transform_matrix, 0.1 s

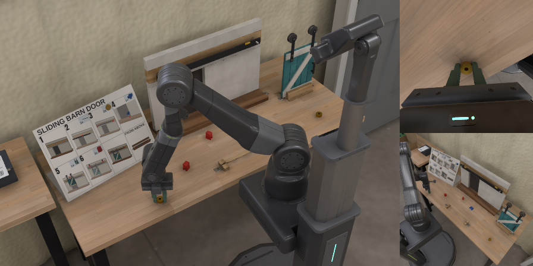R 319 373 15, 0 0 -100, -45 -89 0, 25. Base. Camera -846 713 1430, 68 -30 -67, -44 -90 -4
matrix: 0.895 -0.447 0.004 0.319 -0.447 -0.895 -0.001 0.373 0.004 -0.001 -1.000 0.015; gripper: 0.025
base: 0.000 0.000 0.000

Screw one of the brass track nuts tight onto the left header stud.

matrix: 0.895 -0.446 0.013 0.326 -0.447 -0.894 0.036 0.369 -0.004 -0.038 -0.999 0.042; gripper: 0.020
